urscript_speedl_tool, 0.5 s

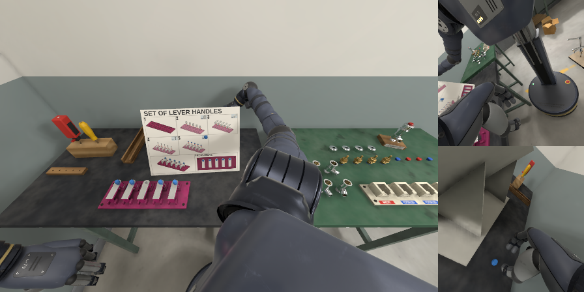R 45 500 675, 0 100 -1, -100 0 0, 32, tips 15 24 124, 24 70 125, 7 70 125, -9 40 65, -21 39 59. L -311 450 24, -1 100 0, -99 -1 -12, 31, tips 15 -24 124, 24 -69 125, 6 -70 125, -10 -40 66, -21 -39 59. Base. Head -60 45. Camera 1470, 0 71 71, 100 0 0

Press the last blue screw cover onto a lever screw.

speedl(in_tool([0.004, 0.000, 0.079, 0.00, 0.00, 0.00]), a=5) # right
rq_move(171) # right
set_thumb([0.000, 0.000, 0.000]) # right
set_index([0.000, 0.000, 0.000]) # right
set_middle([0.000, 0.000, 0.000]) # right
set_ring([0.000, 0.000, 0.000]) # right
set_little([0.000, 0.000, 0.000]) # right
speedl(in_tool([0.000, 0.000, 0.000, 0.00, 0.00, 0.00]), a=5) # left
rq_move(172) # left
set_thumb([0.000, 0.000, 0.000]) # left
set_index([0.000, 0.000, 0.000]) # left
set_middle([0.000, 0.000, 0.000]) # left
set_ring([0.000, 0.000, 0.000]) # left
set_little([0.000, 0.000, 0.000]) # left
set_base([0.000, 0.000, 0.000])
set_head([0.00, 0.00])
